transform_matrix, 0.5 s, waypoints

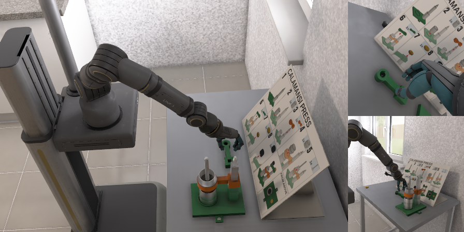R 507 -144 874, 0 -1 -100, 100 5 0, 30, tips 13 18 105, 18 61 106, 3 61 106. Base. Camera 383 -985 1896, -4 70 -71, 100 -1 -8
matrix: -0.054 0.999 0.001 0.507 0.999 0.054 -0.005 -0.144 -0.005 0.001 -1.000 0.874; gripper: 0.030; thumb: 0.013 0.018 0.105; index: 0.018 0.061 0.106; middle: 0.003 0.061 0.106
base: 0.000 0.000 0.000

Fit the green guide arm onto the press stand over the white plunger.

matrix: -0.050 0.999 0.002 0.507 0.999 0.050 -0.003 -0.145 -0.003 0.002 -1.000 0.838; thumb: 0.012 0.018 0.105
base: 0.000 0.000 0.001
